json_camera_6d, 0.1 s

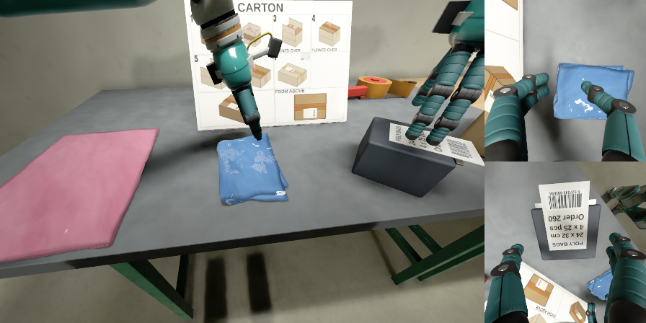R 293 -80 276, 1 76 65, -58 53 -62, 126, tips 0 -75 146, 12 74 147, -12 74 147. L 24 -79 357, 33 69 65, 13 65 -75, 49, tips 0 34 146, 12 -33 147, -12 -33 147. Base. Head -7 40. Camera 235, 0 -76 -65
{"right": {"position": [0.293, -0.080, 0.276], "rotation": [0.815, 0.375, -0.443, -0.580, 0.533, -0.616], "gripper": 0.126, "thumb": [0.000, -0.075, 0.146], "index": [0.012, 0.074, 0.147], "middle": [-0.012, 0.074, 0.147]}, "left": {"position": [0.024, -0.079, 0.357], "rotation": [0.935, -0.331, -0.129, 0.126, 0.647, -0.752], "gripper": 0.049, "thumb": [0.000, 0.034, 0.146], "index": [0.012, -0.033, 0.147], "middle": [-0.012, -0.033, 0.147]}, "base": [0.000, 0.000, 0.000], "head": [-0.124, 0.705]}

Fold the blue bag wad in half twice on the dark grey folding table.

{"right": {"position": [0.294, -0.062, 0.289], "rotation": [0.820, 0.370, -0.437, -0.573, 0.537, -0.620], "gripper": 0.126, "thumb": [0.000, -0.075, 0.146], "index": [0.012, 0.074, 0.147], "middle": [-0.012, 0.074, 0.147]}, "left": {"position": [0.025, -0.079, 0.357], "rotation": [0.935, -0.331, -0.129, 0.126, 0.647, -0.752], "gripper": 0.050, "thumb": [0.000, 0.034, 0.146], "index": [0.012, -0.033, 0.147], "middle": [-0.012, -0.033, 0.147]}, "base": [0.000, 0.000, 0.000], "head": [-0.122, 0.703]}
